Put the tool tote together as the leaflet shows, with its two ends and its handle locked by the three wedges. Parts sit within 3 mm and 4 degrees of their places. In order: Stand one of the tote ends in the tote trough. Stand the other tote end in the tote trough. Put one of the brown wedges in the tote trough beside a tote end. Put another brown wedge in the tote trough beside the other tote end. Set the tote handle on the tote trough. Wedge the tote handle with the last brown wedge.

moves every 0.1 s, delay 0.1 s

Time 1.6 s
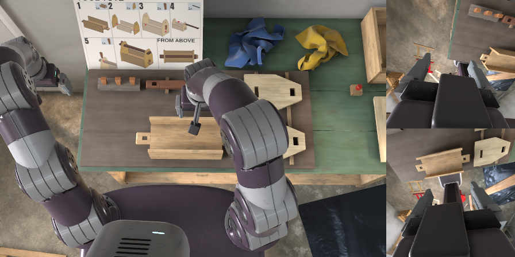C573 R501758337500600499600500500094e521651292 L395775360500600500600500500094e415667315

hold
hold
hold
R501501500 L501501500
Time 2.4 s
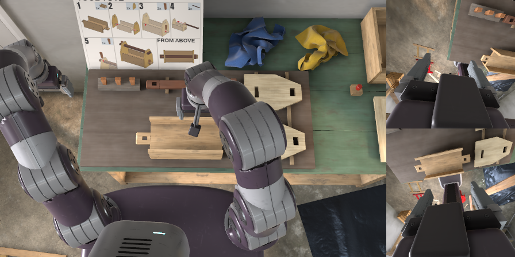C573 R502763337500600499600500500094e521654292 L396779359500600500600500500094e415670315

R500524499e499523502 L500523499e499523501
R501519499e500521499 L501519500e500521500
R501511499e502516496 L501511499e501515498
L501503498
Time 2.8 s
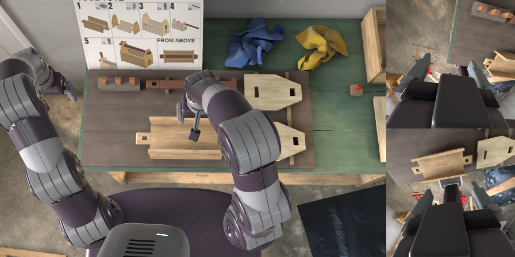C573 R502772337500600499600500500094e521665292 L395789359500600500600500500094e415681315

hold
L501499499
hold
hold
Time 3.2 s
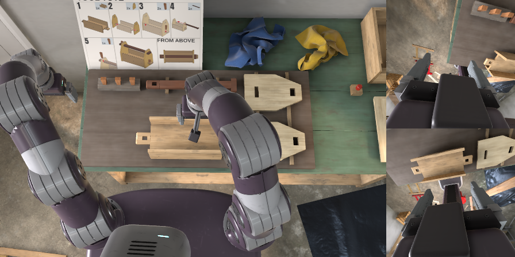C573 R502772336500600499600500500094e521666292 L395789359500600500600500500094e415682315

R507509499499500504492
R514519500498499508475
R522528506498499511500
R526533514500499513488
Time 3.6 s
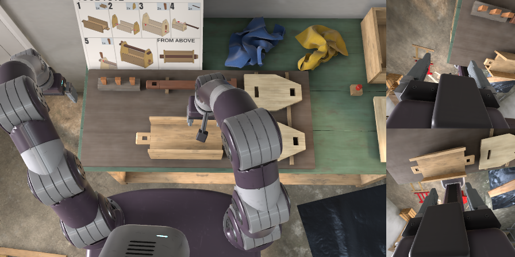C573 R505778337493600497600507501069e522667295 L395789359500600500600500500094e415682315

R529534523504500513500
R531532529508501511489
R533529532510502508500
R535527533512502505491
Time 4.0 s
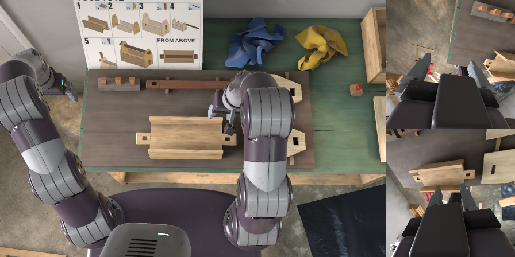C573 R517792348475597502597525502046e531675309 L395789359500600500600500500094e415682315

R537525534513502502500
R540523534513502500493
R542521533513502498500
R544521531513503497500
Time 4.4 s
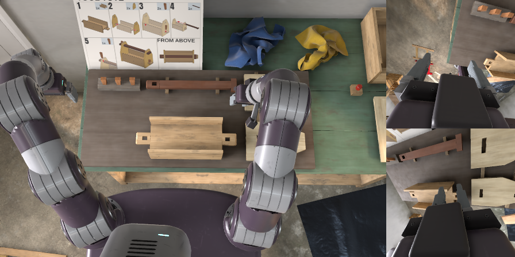C573 R532803363471594518596529504030e541687318 L396789359500600500600500500094e415682315

R546520528513503496500
R547519526513503494500
R549519524512503493500
R551518521511503492500
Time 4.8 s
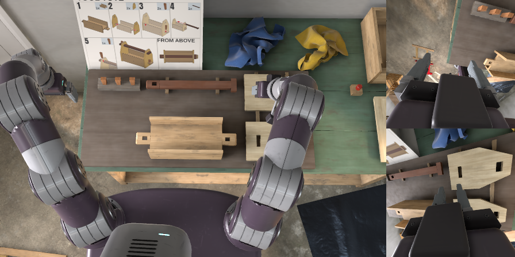C573 R551812376477591536597523505030e551699320 L396789359500600500600500500094e415682315

R552517518511503491500
R553516516511504490500
R552516512510504490500
R549516509508504490500
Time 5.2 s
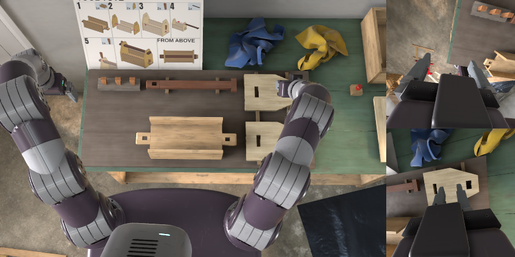C573 R573821384489586549599511503030e560712319 L396789359500600500600500500094e415682315

R539517506507503492500
R527517504505502494500
R514515502
R504512500
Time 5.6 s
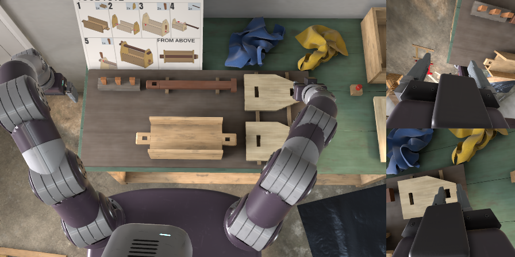C573 R587828387498583556600501501030e565725317 L396789359500600500600500500094e415682315

R499506499
R499501500
hold
hold
hold
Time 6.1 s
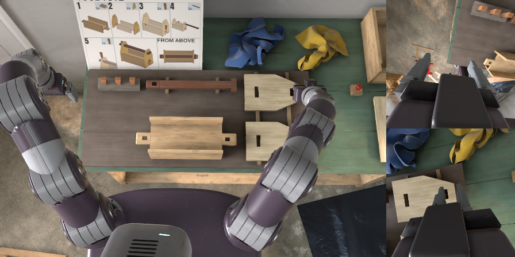C573 R588831387499582557600501500030e565729317 L396789359500600500600500500094e415682315

hold
hold
R499498499
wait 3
R499503498
R499508498500500499500
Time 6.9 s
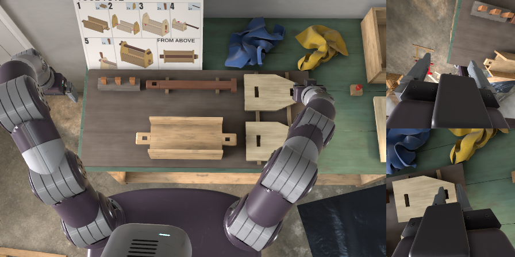C573 R587831387499582557600501500030e565729317 L396789359500600500600500500094e415682315

R499513498
R499513498
R499512498
R500509499
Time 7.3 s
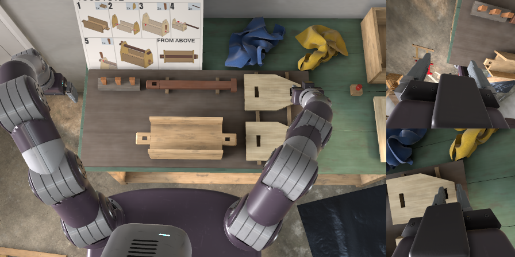C573 R587837386500582557600500501030e565735317 L396789359500600500600500500094e415682315

R500506499
R500503499
R499501499
Re501500502
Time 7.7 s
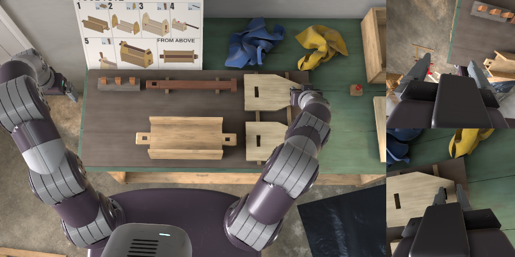C573 R587839386500582557600500501030e565737317 L396789359500600500600500500094e415682315

hold
R500499499500501500470
hold
hold
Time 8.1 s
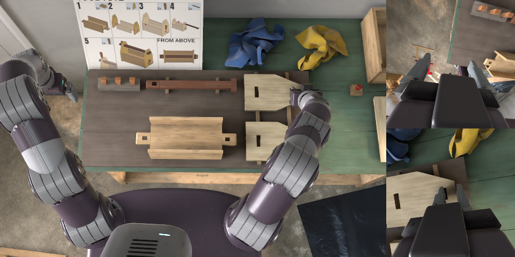C573 R587840386500582557600500500022e565737317 L396789359500600500600500500094e415681315

hold
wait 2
R500492499
R501484498500500499500
R502472496500500497500
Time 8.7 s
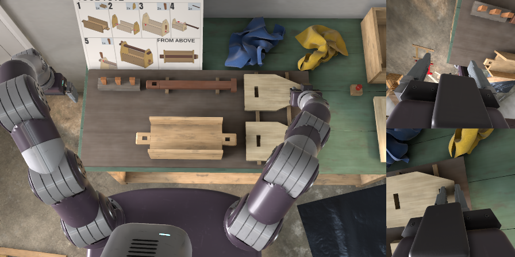C573 R587839386501582557600500500022e564736317 L396789359500600500600500500094e415681315

R504463493500500494500
R506454489500500491500
R508449485500500488500
R508447483499500485500
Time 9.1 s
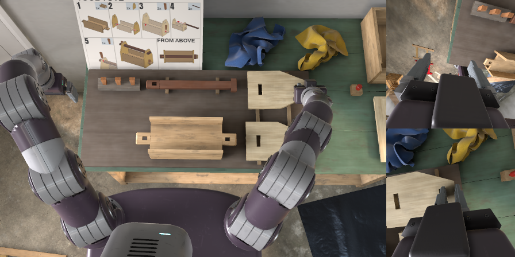C573 R589824384508582557600491500022e561724312 L396789359500600500600500500094e415681315

R506448483499500485500
R503461486499500488500
R501475491499500492500
R501483493500500494500
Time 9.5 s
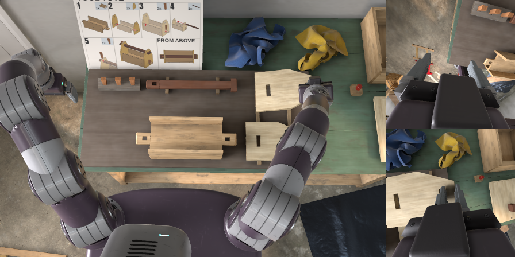C573 R592803377525578557595469500022e552709300 L395789359500600500600500500094e415681315

R501484493500500494500
R500483492499500494500
R499480490499500493500
R497472486500500488500e485483484
